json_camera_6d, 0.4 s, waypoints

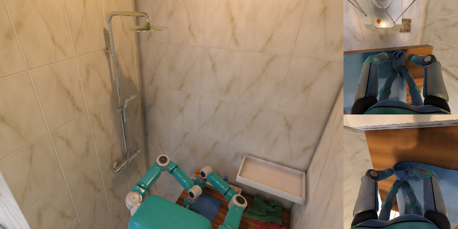R 195 575 1647, -23 78 59, 27 63 -73, 29, tips 0 -29 123, 29 0 123, 0 14 125, -7 0 123. L 105 665 1500, -20 79 58, -94 0 -33, 33, tips 0 29 123, 29 0 123, 0 -17 127, -7 0 123. Base. Camera 1357, 0 -87 -49
{"right": {"position": [0.195, 0.575, 1.647], "rotation": [0.937, 0.011, 0.350, 0.266, 0.628, -0.731], "gripper": 0.029, "thumb": [0.000, -0.029, 0.123], "index": [0.029, 0.000, 0.123], "middle": [0.000, 0.014, 0.125], "ring": [-0.007, 0.000, 0.123]}, "left": {"position": [0.105, 0.665, 1.500], "rotation": [0.259, 0.614, -0.746, -0.944, -0.002, -0.329], "gripper": 0.033, "thumb": [0.000, 0.029, 0.123], "index": [0.029, 0.000, 0.123], "middle": [0.000, -0.017, 0.127], "ring": [-0.007, 0.000, 0.123]}, "base": [0.000, 0.000, 0.000]}

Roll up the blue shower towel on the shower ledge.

{"right": {"position": [0.215, 0.588, 1.641], "rotation": [0.903, 0.096, 0.418, 0.231, 0.713, -0.662], "gripper": 0.015, "thumb": [0.000, -0.029, 0.123], "index": [0.029, 0.000, 0.123], "middle": [0.000, 0.005, 0.122], "ring": [-0.006, 0.000, 0.122]}, "left": {"position": [0.123, 0.675, 1.494], "rotation": [0.228, 0.700, -0.677, -0.913, -0.089, -0.399], "gripper": 0.019, "thumb": [0.000, 0.029, 0.123], "index": [0.028, 0.000, 0.124], "middle": [0.000, -0.008, 0.123], "ring": [-0.005, 0.000, 0.122]}, "base": [0.000, 0.000, 0.000]}
